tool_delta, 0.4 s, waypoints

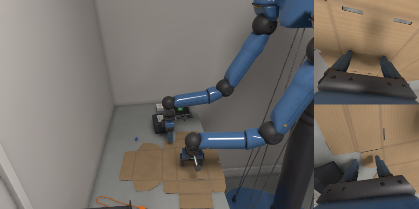R 12 850 1117, -1 100 -6, -3 -6 -100, 50. L 110 866 915, 1 93 38, -100 0 4, 84. Base. Camera 885, -4 49 87, 100 8 0

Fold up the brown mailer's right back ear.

R496501502500500500500 L505500512500500500499 B500500500
